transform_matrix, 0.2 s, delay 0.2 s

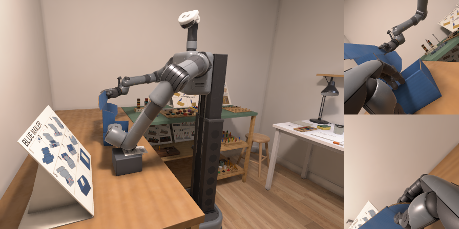R 560 -140 252, 9 100 -1, 97 -9 -25, 2, tips 16 37 123, 24 55 125, 6 56 124, -13 57 121. L 504 145 61, 2 -62 -78, -1 78 -62, 64, tips 17 -6 124, 27 -87 125, 6 -87 125, -16 -87 121. Base. Camera 520 1146 452, -29 -92 -25, -95 29 4
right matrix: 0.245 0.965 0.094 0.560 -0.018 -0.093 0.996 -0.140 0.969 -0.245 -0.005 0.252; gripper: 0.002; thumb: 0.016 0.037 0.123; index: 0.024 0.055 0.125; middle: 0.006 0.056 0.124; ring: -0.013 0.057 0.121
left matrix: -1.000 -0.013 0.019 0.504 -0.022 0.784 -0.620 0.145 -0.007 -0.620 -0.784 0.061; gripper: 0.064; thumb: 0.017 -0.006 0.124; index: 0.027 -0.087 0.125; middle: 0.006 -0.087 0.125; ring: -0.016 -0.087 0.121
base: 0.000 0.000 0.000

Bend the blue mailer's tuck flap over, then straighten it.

right matrix: 0.037 0.995 0.095 0.553 0.000 -0.095 0.995 -0.138 0.999 -0.037 -0.004 0.252; gripper: 0.026; thumb: 0.017 0.023 0.123; index: 0.025 0.070 0.125; middle: 0.006 0.069 0.124; ring: -0.015 0.069 0.121
left matrix: -1.000 -0.013 0.021 0.503 -0.023 0.814 -0.581 0.148 -0.009 -0.581 -0.814 0.046; gripper: 0.049; thumb: 0.017 -0.007 0.124; index: 0.024 -0.055 0.119; middle: 0.006 -0.092 0.125
